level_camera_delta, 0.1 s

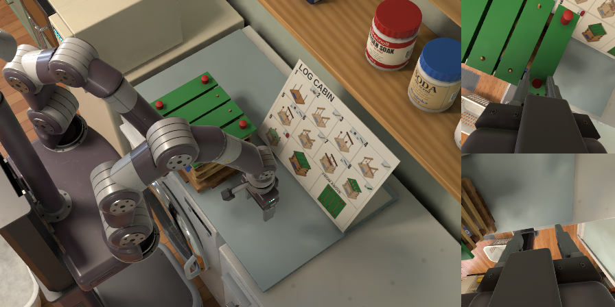R 33 1480 719, -1 100 0, 57 1 -82, 68. L -137 1479 898, 31 88 36, 76 0 -65, 34. Base. Camera 1694, -2 86 51, 100 3 0

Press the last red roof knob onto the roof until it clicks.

R500500500500500500500 L490463499500499500526 B500500500
